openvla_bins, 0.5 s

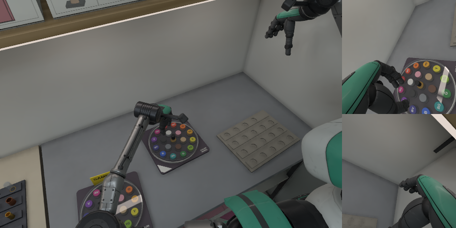R 366 -243 751, 3 68 73, -24 -71 67, 96, tips 15 -12 123, 21 106 124, 4 106 125, -13 107 122, -28 104 102. L -22 52 848, 3 67 74, -24 72 -65, 32, tips 15 -23 125, 23 -71 126, 6 -70 125, -10 -40 66, -22 -39 59. Base. Camera 821, -3 -68 -73

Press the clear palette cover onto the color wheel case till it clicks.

128 128 128 128 128 128 255 128 128 128 128 128 128 128 128 128 128 128 128 128 128 128 126 129 124 127 128 128 86 128 128 128 128 128 128 128 128 128 128 128 128 128 128 128 128 128 128
